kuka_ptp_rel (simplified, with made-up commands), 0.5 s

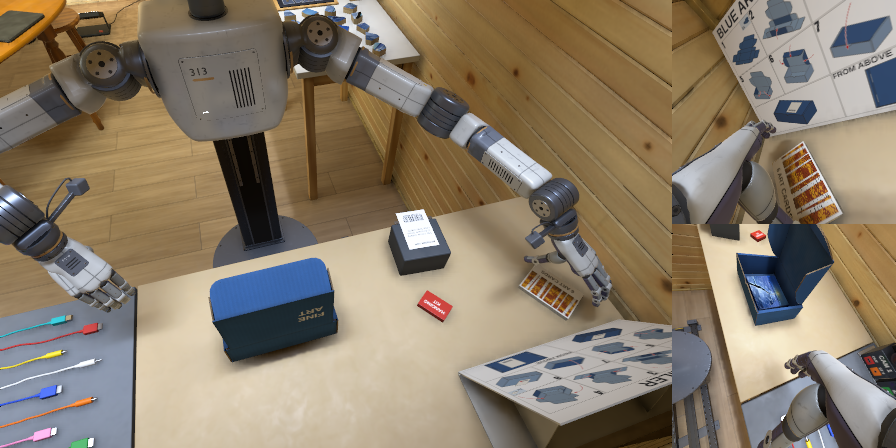R joints 48 73 -44 117 89 -84 2, 420 -315 958, -35 -13 -93, 72 60 -35, 96, tips 15 -12 123, 21 106 124, 4 106 125, -13 107 122, -28 103 103. L joints 54 53 -40 44 52 -49 16, 656 646 860, 4 2 -100, -87 -49 -5, 96, tips 15 35 108, 21 -128 108, 4 -128 110, -13 -129 106, -30 -123 86. Torso joints 686. Base. Camera 919 12 1646, -58 18 -80, 28 96 2

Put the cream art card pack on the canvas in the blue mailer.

R: PTP_REL {A1 -0.05, A2 0.12, A3 0.03, A4 0.08, A5 0.05, A6 0.08, A7 -0.02}
L: PTP_REL {A1 -1.61, A2 -3.51, A3 0.57, A4 -6.94, A5 0.78, A6 5.69, A7 -3.50}
